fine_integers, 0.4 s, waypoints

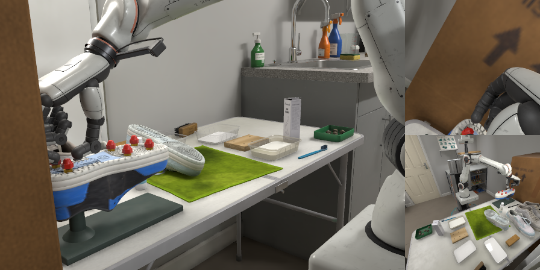R 505 451 866, 2 11 -99, 4 99 11, 9, tips 24 45 155, 25 89 157, 9 62 105, -14 57 94, -31 55 84. Base. Camera -112 767 1072, 66 -71 -24, -74 -67 -3
50549,45080,86614,587,31224,1775,869,2441,4545,15452,2511,8884,15694,886,6204,10544,-1405,5679,9396,-3069,5549,8428,0,0,0

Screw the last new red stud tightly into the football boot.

50477,45256,86235,-9222,30411,1824,886,2431,4560,15452,2507,8854,15680,871,6238,10527,-1411,5673,9397,-2976,5552,8485,3,-4,3
